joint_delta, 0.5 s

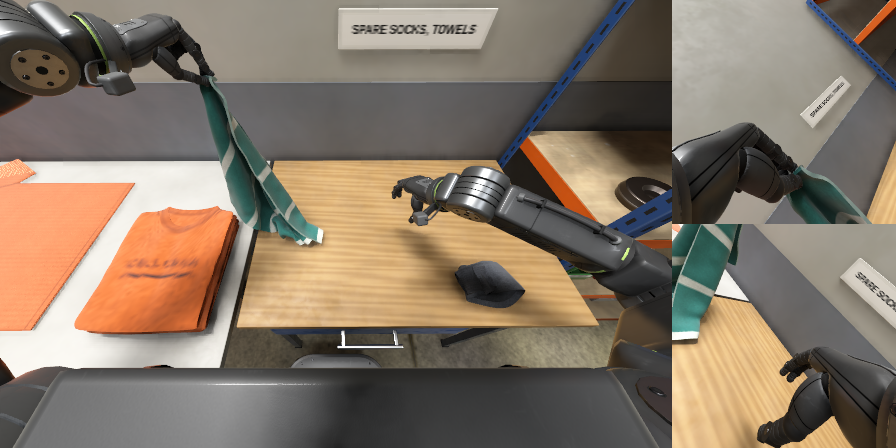R joints 48 61 -55 132 41 -68 47, 470 -165 984, 13 4 -99, 93 34 14, 61, tips 12 2 104, 20 76 106, 6 76 105, -9 34 56, -18 33 50. L joints 130 73 -114 115 82 -26 26, 559 226 1238, 52 -31 -80, -69 39 -61, 0, tips 17 -27 105, 20 -41 105, 6 -38 105, -9 -36 47, -19 -35 43. Torso joints 745. Base. Head 0 55. Camera 125 0 1404, 57 0 -82, 0 -100 0

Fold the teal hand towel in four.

R500500500500500500500499t500500500i500500500m500500500l500500500 L498499500502493501507500t499475490i496512494m498509494r500500500l500500500 B500500500 E499500
